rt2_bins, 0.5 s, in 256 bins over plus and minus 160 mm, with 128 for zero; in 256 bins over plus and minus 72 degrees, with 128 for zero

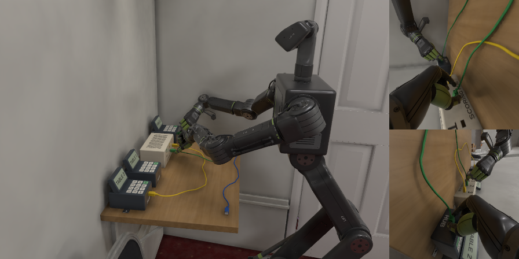R 542 -487 50, 70 3 -72, -7 100 -2, 4, tips 16 34 125, 15 63 126, 7 43 72, -10 40 65, -22 40 58. L 525 -247 50, 69 -11 -71, 15 99 0, 12, tips 15 -28 124, 15 -67 126, 6 -43 74, -10 -41 65, -22 -39 60. Base. Camera 297 1283 757, 9 -93 -36, -99 -10 1

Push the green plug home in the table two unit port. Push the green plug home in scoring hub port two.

0 128 128 128 128 128 128 251 128 128 128 128 128 128 128 128 128 128 128 128 128 128 128 128 128 128 128 128 128 255 128 123 128 129 135 128 128 128 128 128 129 129 128 128 128 128 128 128
